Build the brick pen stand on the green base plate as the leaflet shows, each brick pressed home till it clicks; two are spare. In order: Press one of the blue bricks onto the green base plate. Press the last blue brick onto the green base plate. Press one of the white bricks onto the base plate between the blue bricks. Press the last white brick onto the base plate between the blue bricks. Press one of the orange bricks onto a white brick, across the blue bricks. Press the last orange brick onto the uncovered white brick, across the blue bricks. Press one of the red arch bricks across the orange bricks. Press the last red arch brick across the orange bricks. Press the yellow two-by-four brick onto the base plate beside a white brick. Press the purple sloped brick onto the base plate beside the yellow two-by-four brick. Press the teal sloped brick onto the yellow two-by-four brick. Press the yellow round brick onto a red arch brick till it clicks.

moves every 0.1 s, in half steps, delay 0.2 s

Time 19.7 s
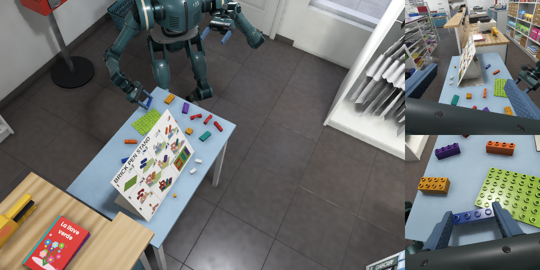C557 R446853521570569481474500403063e386842598 L525763549451520415421531553110e592812613

R463500433500538500500
R463500433498538500500e514502485
R462500435498538501500e514502483
R465504442500534502500e514502485
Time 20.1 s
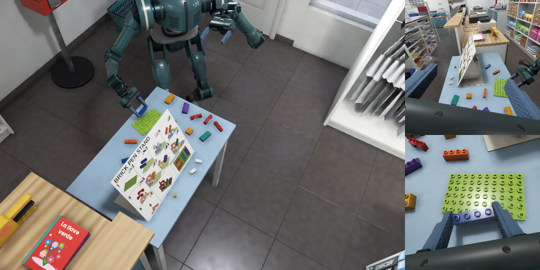C557 R438853507563569464449501414063e387842596 L525763549451520415421531553110e592812613

R467508449500530500500
R479514466500520500500
R493518488
R499512498
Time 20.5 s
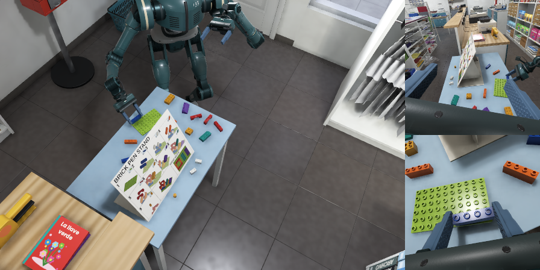C557 R431854495552569450431500428063e390842592 L525763549451520415421531553110e592812613

hold
R500500500500502500500
hold
hold
